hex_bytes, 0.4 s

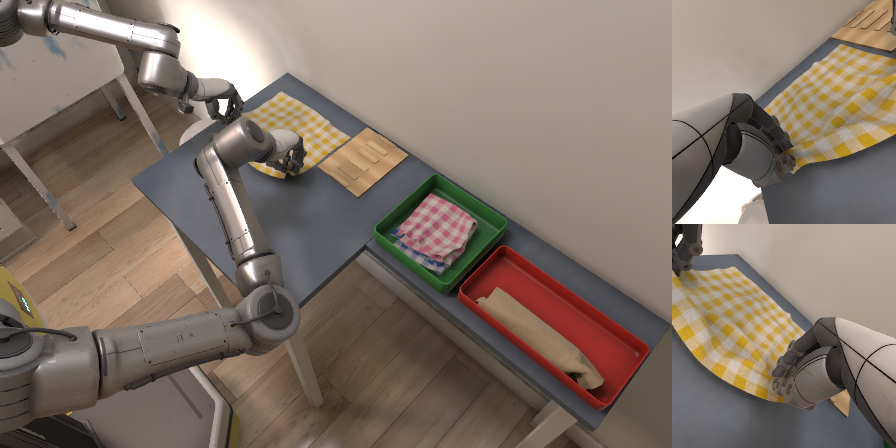R -184 918 787, 0 100 2, 56 -2 83, 0, tips 18 48 132, 25 61 135, 6 59 133, -11 57 131. L -334 916 947, 2 100 0, -78 2 -62, 0, tips 18 -47 132, 24 -62 134, 7 -64 135, -11 -61 131. Base. Camera 968, -6 83 56, 100 7 0

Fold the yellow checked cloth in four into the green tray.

8037A377E800800800FFF80080080080080080080080080080080080081385C78A800800800FFF800800800800800800800800800800800800800800800
